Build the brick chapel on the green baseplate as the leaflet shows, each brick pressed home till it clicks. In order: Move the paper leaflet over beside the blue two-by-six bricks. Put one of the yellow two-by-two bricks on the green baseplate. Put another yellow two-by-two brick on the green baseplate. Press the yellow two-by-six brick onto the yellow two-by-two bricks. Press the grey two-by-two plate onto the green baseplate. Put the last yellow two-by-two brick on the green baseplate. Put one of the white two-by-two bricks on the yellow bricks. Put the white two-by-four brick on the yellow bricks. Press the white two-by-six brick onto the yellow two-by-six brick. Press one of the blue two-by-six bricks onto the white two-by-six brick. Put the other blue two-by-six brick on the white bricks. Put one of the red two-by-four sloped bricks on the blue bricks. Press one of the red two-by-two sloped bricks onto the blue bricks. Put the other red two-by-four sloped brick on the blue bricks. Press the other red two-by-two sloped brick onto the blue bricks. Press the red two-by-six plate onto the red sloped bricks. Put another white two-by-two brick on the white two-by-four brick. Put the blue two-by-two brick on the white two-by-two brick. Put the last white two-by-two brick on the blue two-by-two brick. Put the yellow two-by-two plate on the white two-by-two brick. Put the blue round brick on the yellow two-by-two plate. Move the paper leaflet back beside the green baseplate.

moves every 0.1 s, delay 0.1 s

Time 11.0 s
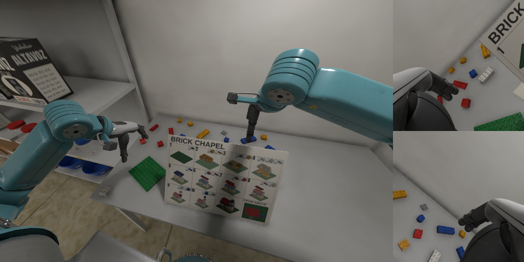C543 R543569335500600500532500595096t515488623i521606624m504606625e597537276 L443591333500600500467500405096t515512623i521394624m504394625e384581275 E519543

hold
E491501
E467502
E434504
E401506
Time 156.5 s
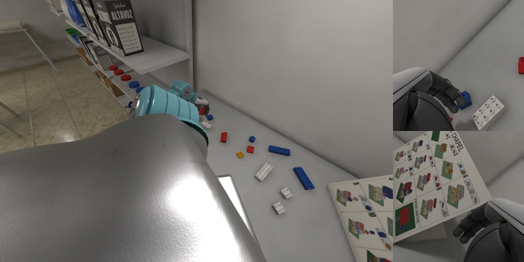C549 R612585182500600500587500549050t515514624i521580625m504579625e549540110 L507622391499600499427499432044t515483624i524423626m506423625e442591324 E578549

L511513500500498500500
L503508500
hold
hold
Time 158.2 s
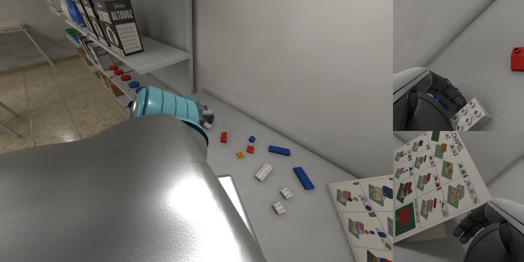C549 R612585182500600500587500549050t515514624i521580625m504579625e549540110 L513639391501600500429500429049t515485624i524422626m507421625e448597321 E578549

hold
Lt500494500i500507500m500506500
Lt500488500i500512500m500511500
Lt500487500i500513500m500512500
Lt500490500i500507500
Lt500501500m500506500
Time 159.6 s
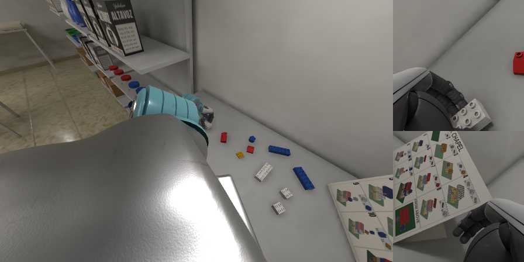C549 R612585182500600500587500549050t515514624i521580625m504579625e549540110 L513635391500600500429500429025t515474624i525434625m506433625e447596322 E578549

L472467490500506500500t503473490i497515495m500512495e478487492
L459474485500509500500t503475492i498514496m500511496e470484483
L452484482500511500500t502477493m499510497e468483476
L449493481499512500500t502478493i498513496e470484471
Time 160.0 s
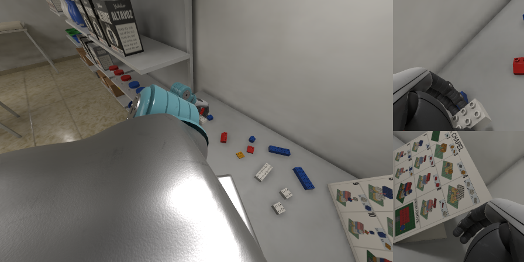C549 R612586182500600500587500549050t515514624i521580625m504579625e549540110 L502621387501600501424501435026t515474624i524434626m507433625e438590319 E578549

L448498481499512500500t502479494m499509497
L448501481499512500500t502480494i498512497
L448502480500512500500t503479493
L448504481500512500500t503477493i499513496m500510496
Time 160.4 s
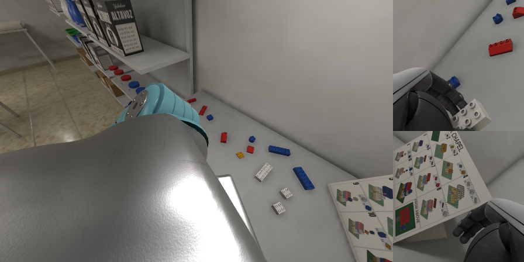C549 R612585182500600500587500549050t515514624i521580625m504579625e549540110 L481619379501600500414501450026t514474624i524434626m506433625e427583306 E578549

L449506481500512500500t503475492i498515496m500511496
L457512484499510500500t503473491i498516495m499512495
L470520489499507501500
L484522494500504501500m499512495
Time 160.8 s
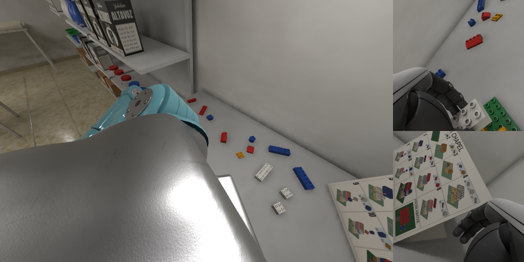C549 R612585182500600500587500549050t515514624i521580625m504579625e549540110 L460622371501600500407501464026t515474624i524434626m507433625e422578296 E578549

L494518497
L499511499i498515495
L500505500
hold
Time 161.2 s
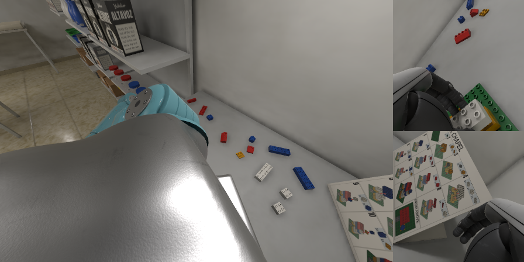C549 R612585182500600500587500549050t515514624i521580625m504579625e549540110 L456629369501600501405501468026t515474624i524434626m506433625e423580295 E578549

hold
L501501501499499500500t503474491m500511496
L501503502498497499500
L501504501
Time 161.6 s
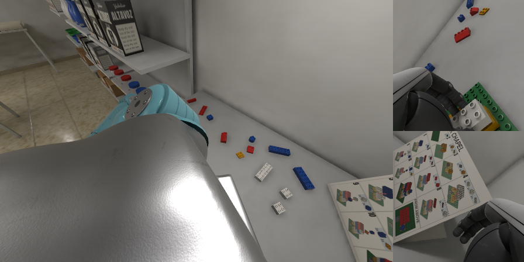C549 R612585182500600500587500549050t515514624i521580625m504579625e549540110 L456630370501600499406500466026t515474624i524434626m507433625e423580295 E578549

L501503500499499500500
L500503500
hold
L500501500
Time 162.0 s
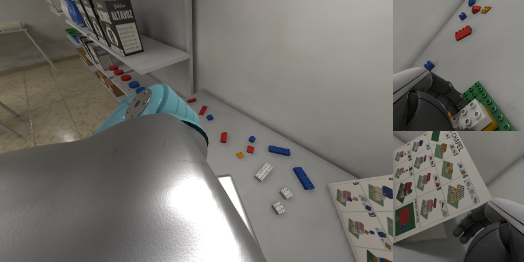C549 R612585182500600500587500549050t515514624i521580625m504579625e549540110 L456632370501600498406500465026t515474624i524434626m507433625e423581295 E578549

L501500499
hold
L501501501
hold
